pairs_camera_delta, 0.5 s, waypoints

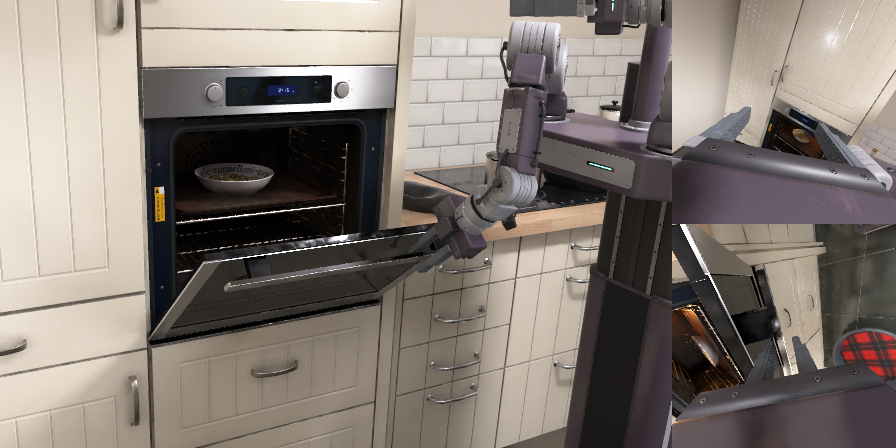R 167 68 1490, -54 51 67, 33 86 -40, 30. L 292 -333 1141, -88 -11 46, 47 -33 82, 110. Camera 1503, 4 -95 -30

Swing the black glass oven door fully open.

R: position x=+23 y=-47 z=-46 grip=-30 | L: position x=+0 y=+0 z=+0 rotation rx=-0.1 ry=+0.0 rz=+0.0
